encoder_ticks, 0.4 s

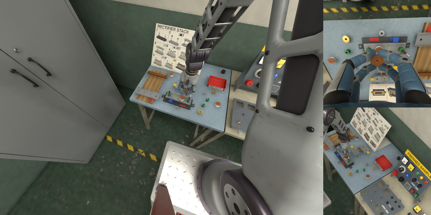R joints -25 37 120 -1 24 -61, 623 201 964, 0 -1 -100, 6 100 -1, 5, tips 19 -10 145, 18 10 145, -18 9 144, -18 -10 145. Torso joints 548. Camera 187 210 1502, 46 15 -88, 31 -95 0
1760,2468,3408,2039,2316,1357,5,19,-10,145,18,10,145,-18,9,144,-18,-10,145,548

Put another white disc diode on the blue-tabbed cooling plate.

1708,2580,3319,2046,2292,1402,0,18,-1,141,18,-5,138,-18,-3,139,-18,4,139,548
